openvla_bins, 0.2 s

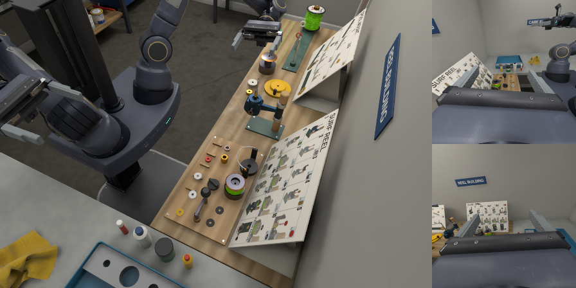R -311 -55 528, 94 31 -13, -33 75 -57, 110. L 112 -291 822, -39 76 -51, -91 -23 35, 110. Base. Camera 802, 2 -61 -79

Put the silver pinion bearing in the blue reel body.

127 129 127 128 128 128 255 127 129 127 128 128 128 255 132 108 134
